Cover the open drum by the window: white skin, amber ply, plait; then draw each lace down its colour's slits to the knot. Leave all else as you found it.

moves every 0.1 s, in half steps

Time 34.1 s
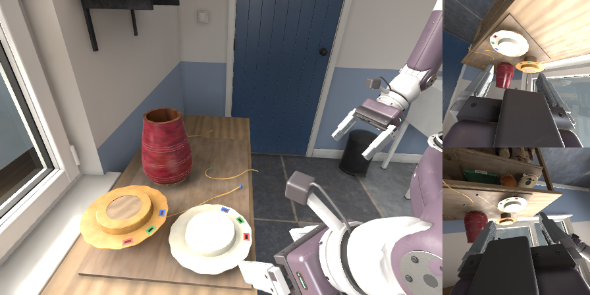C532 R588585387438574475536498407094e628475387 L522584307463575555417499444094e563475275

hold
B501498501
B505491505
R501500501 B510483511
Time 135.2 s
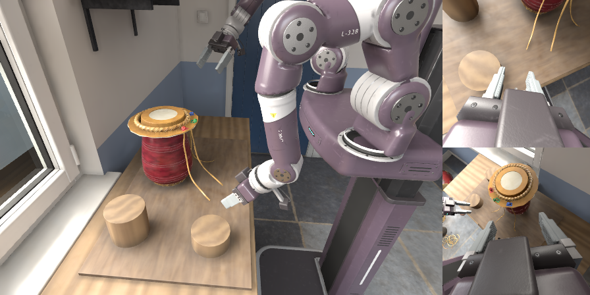C532 R490559477449571451430500572094e563472478 L509625379449578536558500581063e532512357

L456404436506484508531
L456404436506484508500
L458406436505484510500
L461410438503484508500
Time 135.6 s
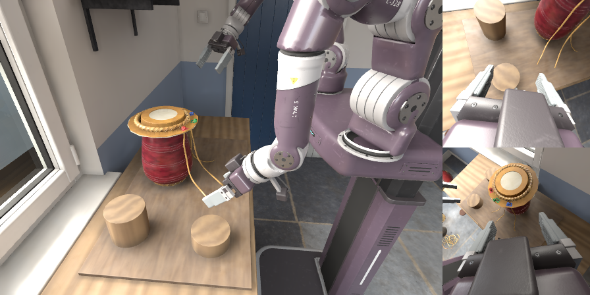C532 R490559477449571451430500572094e563472478 L500605365440573532548500588094e542494348

L468428452503486506500
L477450466503492506500
L488472481503496503500
L495490493501498501500
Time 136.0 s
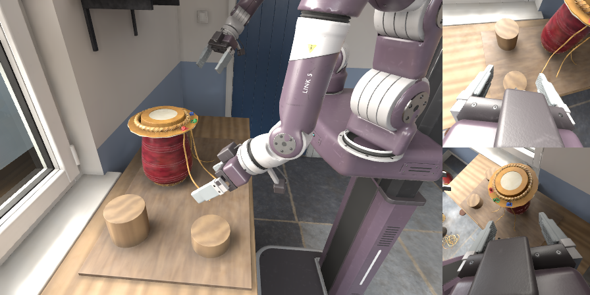C532 R490559477449571451430500572094e563472478 L495593358436571530542500591094e548486347

hold
L503498500
L502496504501500501460
L501496528506506505460
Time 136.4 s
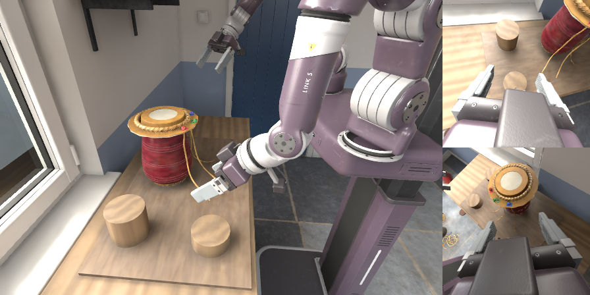C532 R490559477449571451430500572094e563472478 L494593358436570530542499591077e548486347

L499498558512512508463
L493498588518514513500
L489496608519514517500
L485498613517510523500
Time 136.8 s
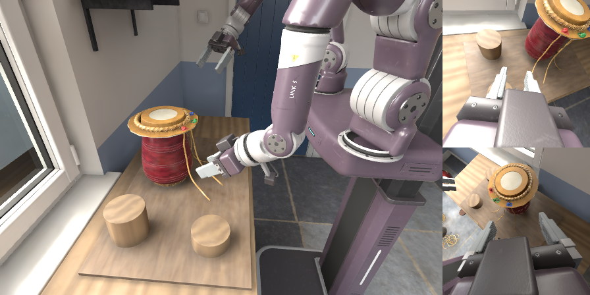C532 R490559477449571451430500572094e563472477 L492593376433561543550494586040e542490353

L479502613514502529500
L478504612514498532500
L479504610516500533500
L483504611519504536500
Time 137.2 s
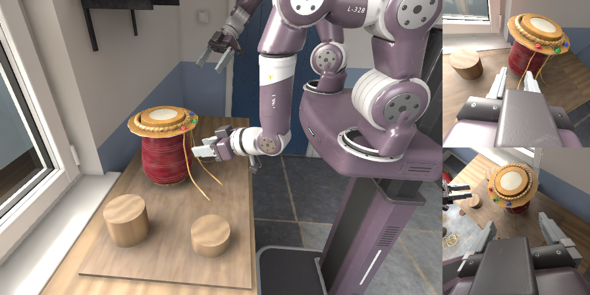C532 R490559477449571451430500572094e563472477 L487594397424542549552495585040e535503371

L489508614519506539490
L496514609519500541500
L501516600519492539500
L499514582514490532500
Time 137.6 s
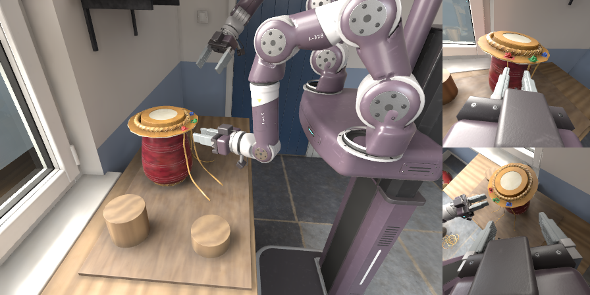C532 R490559477449571451430500572094e563471477 L484597424415508552552499585030e535524393

L490510561510492522500
L478502542505496512500
L469496529503498506500
L466494520
